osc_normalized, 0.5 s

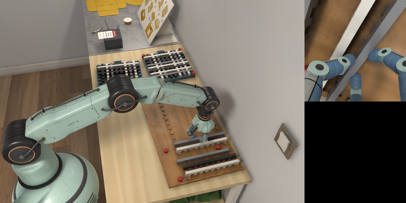R -474 -515 36, 0 -1 -100, 73 -69 0, 27, tips 0 -8 147, 23 15 147, -24 15 147. Base. Camera -702 254 1073, 37 -59 -72, -85 -53 0

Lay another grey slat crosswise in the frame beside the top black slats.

[0.009, -0.002, 0.131, 0.000, 0.000, 0.000, 0.84, 0.000, 0.000, 0.000, 0.000, 0.000, 0.000, 0.000, 0.000, 0.000, 0.000, 0.000, 0.000]
